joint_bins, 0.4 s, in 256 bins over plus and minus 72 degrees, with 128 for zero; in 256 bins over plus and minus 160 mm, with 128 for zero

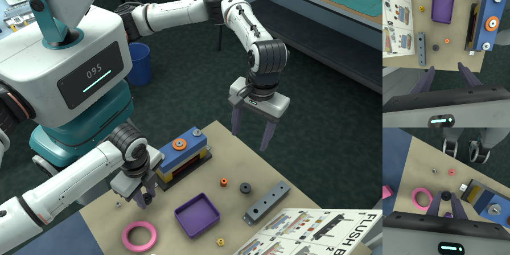R joints 95 38 -93 118 -86 89 -100, 376 -126 41, -1 0 -100, 0 100 0, 30. L joints 109 21 -97 69 106 -96 -48, 548 127 155, 1 0 -100, -100 9 -1, 76. Torso joints 237. Base. Camera 677 -333 745, -37 53 -77, 84 55 -2

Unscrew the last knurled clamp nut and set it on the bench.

123 128 125 128 122 125 128 92 128 128 128 128 128 128 128 150 128 128 128 128
